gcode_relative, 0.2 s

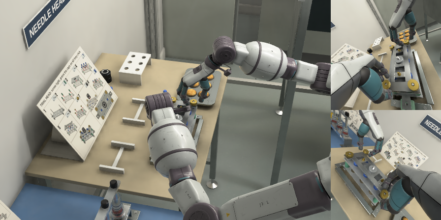R 705 -275 142, 1 -3 -100, 86 51 0, 36, tips 21 30 153, 34 87 154, 9 86 154. L 747 -42 138, -1 0 -100, -64 77 1, 37, tips 22 -29 153, 34 -87 155, 8 -86 155. Base. Camera 117 1130 1349, 35 -68 -64, -90 -44 -3

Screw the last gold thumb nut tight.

T1 G91 G1 X-0.4 Y0.4 Z-1.7 A-0.3 B0.2 C20.0 S38.1
T1 M100 (index) -0.3 -1.2 -0.3
T2 G91 G1 X-0.4 Y0.6 Z-0.2 A-0.2 B0.0 C19.7 S38.7
